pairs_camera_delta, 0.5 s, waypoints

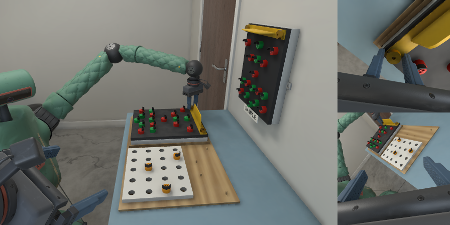R -157 102 381, 34 2 94, 78 55 -29, 110. L 129 -35 1259, -1 91 41, -77 26 -59, 36. Base. Camera 561, 1 -91 -41

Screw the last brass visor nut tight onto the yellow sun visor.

R: position x=+0 y=+0 z=+0 | L: position x=+0 y=+1 z=+0 rotation rx=-0.5 ry=+46.9 rz=+21.3 grip=-14 | base forward=+0 left=+0 turn_left=+0.0
